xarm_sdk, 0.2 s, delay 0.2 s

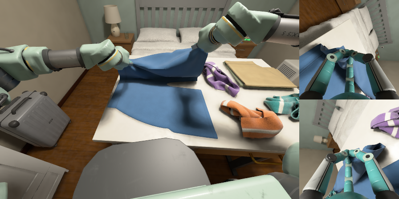R 591 -311 1054, 84 -17 -52, -51 10 -86, 0, tips 0 -5 148, 5 3 145, -11 5 148. L 650 36 971, 84 -17 -52, 51 -11 85, 0, tips 0 6 147, 6 -1 147, -11 -4 147. Base. Head -8 48. Camera 104 -12 1260, 66 -9 -75, -14 -99 0
right.set_servo_cartesian([590.8, -310.9, 1053.6, -121.2, 0.0, -101.4])
right.set_gripper_position(0)
right.move_thumb(0.0, -5.0, 147.6)
right.move_index(4.9, 3.2, 145.1)
right.move_middle(-11.3, 4.5, 147.7)
left.set_servo_cartesian([650.1, 36.5, 970.9, 121.4, -0.2, 78.5])
left.set_gripper_position(0)
left.move_thumb(0.0, 6.3, 147.2)
left.move_index(6.0, -1.3, 147.4)
left.move_middle(-11.0, -3.5, 146.9)
base.move(0.0, 0.0, 0.0)
head.move(-8.1, 47.9)

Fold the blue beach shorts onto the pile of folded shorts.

right.set_servo_cartesian([558.2, -304.2, 1055.6, -120.4, 0.0, -101.4])
right.set_gripper_position(236)
right.move_thumb(0.0, 25.4, 125.2)
right.move_index(-24.7, -14.3, 116.7)
right.move_middle(25.4, -14.5, 115.7)
left.set_servo_cartesian([630.3, 40.2, 972.8, 120.5, -0.2, 78.4])
left.set_gripper_position(247)
left.move_thumb(0.0, -24.0, 125.6)
left.move_index(-28.3, 16.1, 113.9)
left.move_middle(26.0, 14.6, 115.4)
base.move(-0.1, -0.1, 0.0)
